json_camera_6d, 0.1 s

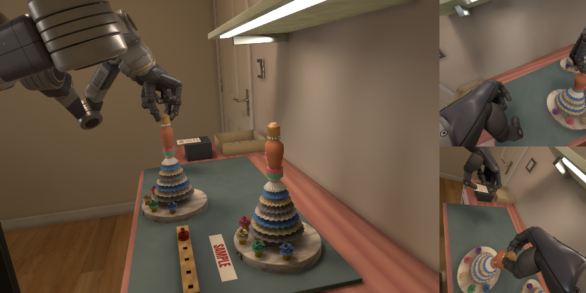R -147 -80 812, 7 96 26, 62 -25 75, 14, tips 23 33 123, 23 61 125, 5 62 125, -10 40 59, -21 40 53. L -200 -123 1024, 13 99 -7, -98 12 -16, 22, tips 17 -21 107, 17 -72 108, 6 -44 74, -10 -40 66, -21 -39 60. Base. Camera 1245, -7 -96 -27
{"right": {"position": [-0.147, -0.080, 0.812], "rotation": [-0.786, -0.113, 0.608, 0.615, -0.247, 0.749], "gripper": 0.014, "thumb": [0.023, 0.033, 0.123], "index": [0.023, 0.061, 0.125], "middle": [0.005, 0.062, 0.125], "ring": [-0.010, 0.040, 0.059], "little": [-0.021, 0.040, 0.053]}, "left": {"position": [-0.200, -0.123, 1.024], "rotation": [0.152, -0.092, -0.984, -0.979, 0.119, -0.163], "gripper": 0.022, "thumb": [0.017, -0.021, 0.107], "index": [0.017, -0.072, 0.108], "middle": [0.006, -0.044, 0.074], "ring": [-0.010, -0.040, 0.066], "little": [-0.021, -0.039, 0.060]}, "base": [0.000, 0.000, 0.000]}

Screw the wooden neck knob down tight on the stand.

{"right": {"position": [-0.145, -0.081, 0.811], "rotation": [-0.961, -0.009, 0.276, 0.267, -0.277, 0.923], "gripper": 0.000, "thumb": [0.013, 0.046, 0.118], "index": [0.022, 0.051, 0.122], "middle": [0.006, 0.052, 0.120], "ring": [-0.010, 0.041, 0.057], "little": [-0.021, 0.040, 0.053]}, "left": {"position": [-0.200, -0.123, 1.024], "rotation": [0.152, -0.091, -0.984, -0.979, 0.119, -0.163], "gripper": 0.022, "thumb": [0.016, -0.021, 0.107], "index": [0.016, -0.073, 0.108], "middle": [0.006, -0.044, 0.074], "ring": [-0.010, -0.040, 0.066], "little": [-0.021, -0.039, 0.060]}, "base": [0.000, 0.000, 0.000]}
